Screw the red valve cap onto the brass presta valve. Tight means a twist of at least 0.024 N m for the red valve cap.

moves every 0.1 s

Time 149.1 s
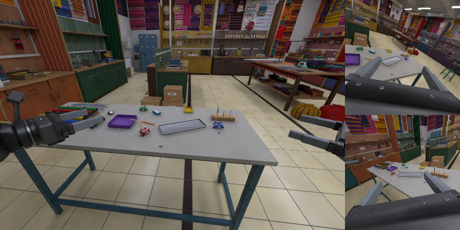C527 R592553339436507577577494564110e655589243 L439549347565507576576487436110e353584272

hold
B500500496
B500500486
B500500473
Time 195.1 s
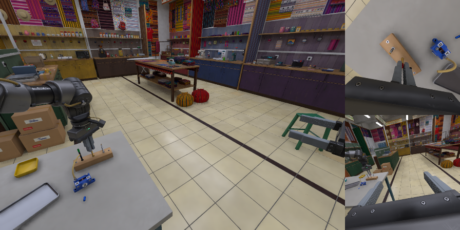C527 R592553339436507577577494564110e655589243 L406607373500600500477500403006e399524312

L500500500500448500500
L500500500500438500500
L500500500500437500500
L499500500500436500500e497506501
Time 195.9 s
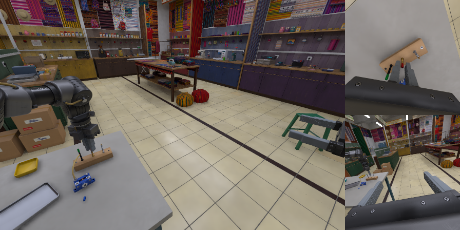C527 R592553339436507577577494564110e655589243 L406607373500600500600500493014e397528313

L500500500500436500500e500499500
L500500500500435500500e500500500
L500499500500436500500e500501501
L500500500500436500500e500500500
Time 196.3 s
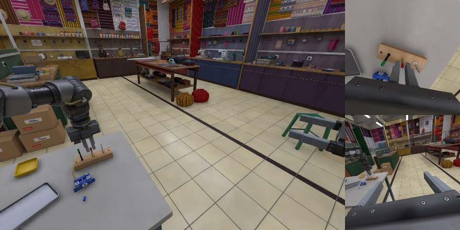C527 R592553339436507577577494564110e655589243 L406607373500600500568500573014e397528313

L500500500500436500500e500499500
L500500499499435500500e500501500
L500499500499436500500e501501501
L500500500499436500500e502500501
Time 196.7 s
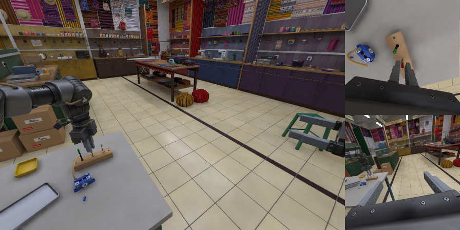C527 R592553339436507577577494564110e655589243 L407607373501600500486500599014e397528313

L500500500500436501500e500500500
L500500499500435501500e499501500
L499500499500436500500e499500500
L499501500500436499500e500500500
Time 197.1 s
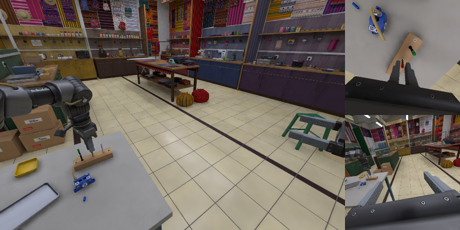C527 R592553339436507577577494564110e655589243 L406608373500600500414500551014e397528313

L500500500500436500500e500500500
L500500500500436500500e501499501
L500499500500436500500
L500500500500435500500e499503500
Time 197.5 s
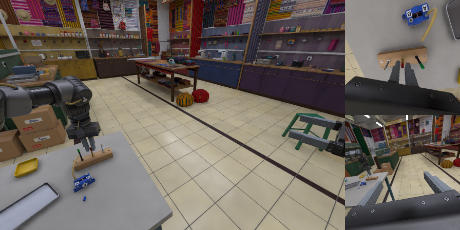C527 R592553339436507577577494564110e655589243 L406607373500600500406500466014e397529313

L500500500500439500500
L500500500500460500500
hold
L500500499500497500500
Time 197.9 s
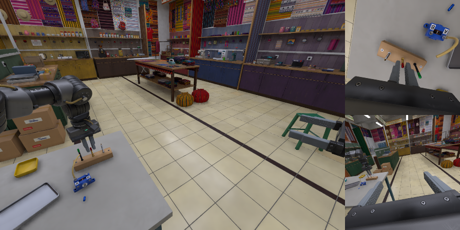C527 R592553339436507577577494564110e655589243 L406607373500600500432500427014e396530313

hold
hold
L500499500500502500486
L500499500500508500500
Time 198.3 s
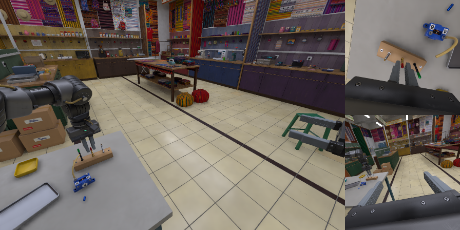C527 R592553339436507577577494564110e655589243 L406607373500600500431500428014e396530313

L500499500500529500500e503492499
L500500500500550500500
L500500500500561500500
L500500500500563500500e505488497
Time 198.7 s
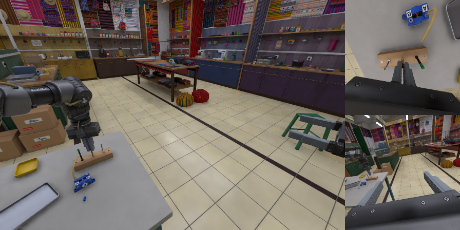C527 R592553339436507577577494564110e655589243 L406607373500600500401500487006e397527313

L500500500500564500500
L500500500500565500500e502496499
L500500500500565500500
L500500500500565500500e500501500
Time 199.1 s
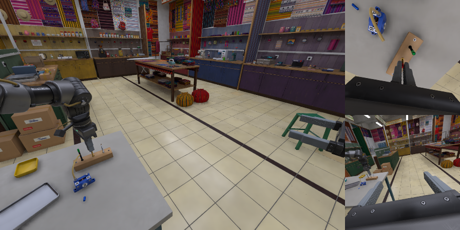C527 R592553339436507577577494564110e655589243 L406607373500600500428500570006e398524312

L500500500500564500500e499502500
L500500500500564500500
L500500500500565500500e499500499
L500500500500565500500
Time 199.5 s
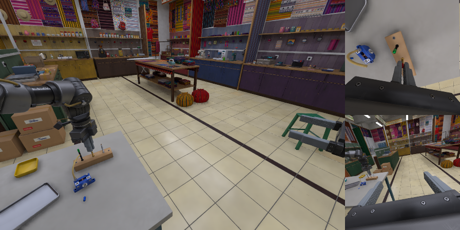C527 R592553339436507577577494564110e655589243 L406607373500600500509500600006e399524312

L500500500500565500500e499502500
L500500500500565500500e498503500
L500500500500565499500
L500500500500565499500e499500499
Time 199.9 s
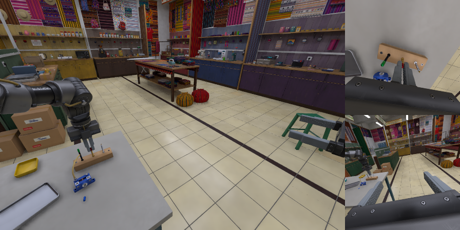C527 R592553339436507577577494564110e655589243 L407607373500600499584500554006e399524312

L500500500501564500500e498500499
L500500500501564500500e498501500
L500500500500564500500e499501500
L500500500500565499500e499502501
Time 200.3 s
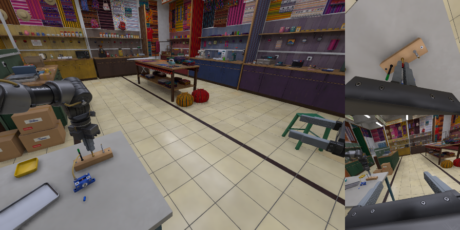C527 R592553339436507577577494564110e655589243 L406608373500600500595500468006e398525312

L500500500500564499500
L500500500500564500500e500500500
L500500500500565500500e500502500
L500500500500565500500e499502500
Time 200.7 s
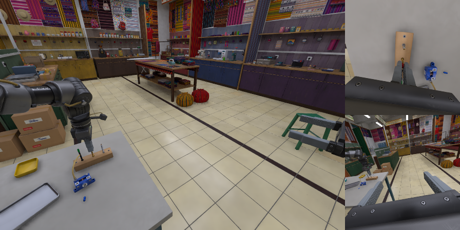C527 R592553339436507577577494564110e655589243 L406608373500600500534500406006e398525312

L500500500500564500500
L500500500500560500500
L500500500500541500500
hold
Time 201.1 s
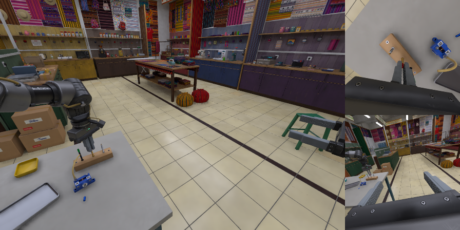C527 R592553339436507577577494564110e655589243 L406608373500600500468500405006e399522312

hold
hold
L500500500500494500514
L500500500500486500508
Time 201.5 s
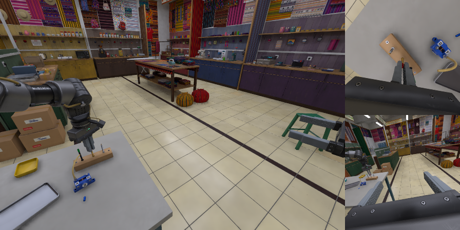C527 R592553339436507577577494564110e655589243 L406608373500600500472500404010e400522312

L500500500500467500500
L500500500500449500500
L499500500500439500500
L499501499500436500500
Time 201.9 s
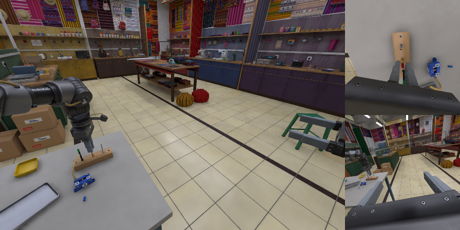C527 R592553339436507577577494564110e655589243 L406608373500600500540500408014e398526312

L500500499500436500500
L500500500500436500500e498504500
L500500500500436500500e501500501
L501500500500436500500e501499500
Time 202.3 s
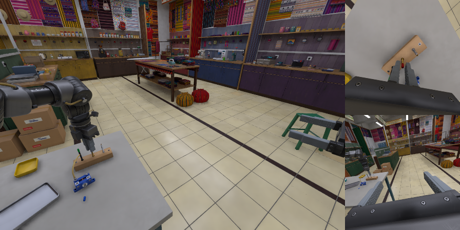C527 R592553339436507577577494564110e655589243 L406608373500600500597500474014e397528313

L500500500500436500500e500499500
L499500500500437500500
L500499500500436500500e500500500
L500500499499436500500e502498500
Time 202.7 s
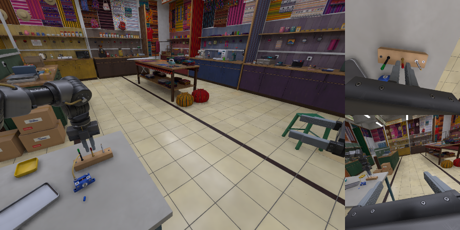C527 R592553339436507577577494564110e655589243 L406608373500600500581500558014e396529313

L501500500499436500500e502498500
L500500500500435500500e500500501
L500500500500435500500e500499500
L499500500500436500500e500500500
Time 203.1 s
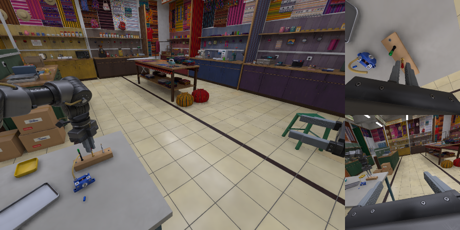C527 R592553339436507577577494564110e655589243 L406608373500600500506500600014e397528313

L500500500500436500500e500501501
L500500500500436500500e500501501
L500500499499437500500e501499500
L500500499499436500500e502498500
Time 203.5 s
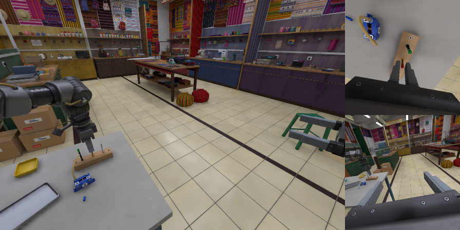C527 R592553339436507577577494564110e655589243 L406608373500600500426500568014e397528313

L500499500500435500500e501499501
L500499500500436500500e500499500
L500500500500436500500e500500500
L500500500500436500500
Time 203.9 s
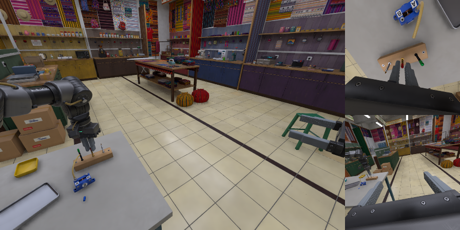C527 R592553339436507577577494564110e655589243 L406608373500600500401500485014e397528313

L500500500500436500500e498507502
L499500499500440500500
L499500499500460500500
L500500500500483500500
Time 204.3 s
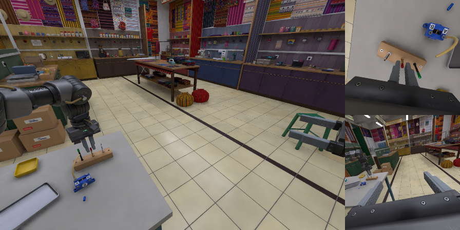C527 R592553339436507577577494564110e655589243 L406607373500600500432500426014e396531313

hold
hold
hold
L500500500500502500486
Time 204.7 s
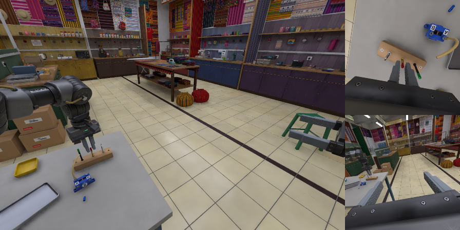C527 R592553339436507577577494564110e655589243 L406608373500600500433500426014e396531313

L500499500500508500500
L500499500500528500500
L500500500500550500500e503490498
L500500500500562500500
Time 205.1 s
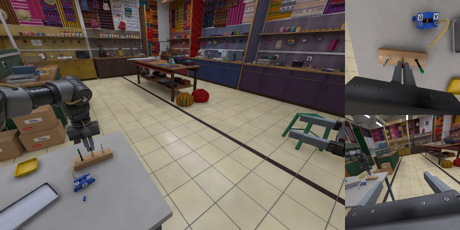C527 R592553339436507577577494564110e655589243 L406608373500600500407500464006e396529313

L500500500500565500500
L500500500500564500500
L500500499500565500500
L500500499500565500500
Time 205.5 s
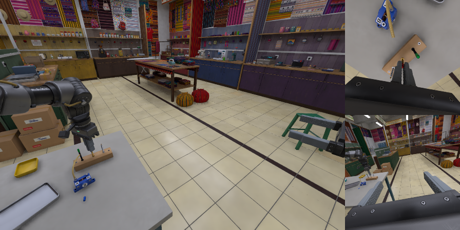C527 R592553339436507577577494564110e655589243 L406608373500600500414500551006e398525312

L500500499500565500500e502498500
L500500500500564500500
L500500500500564500500e500502501
L500500500500565500500e500502501
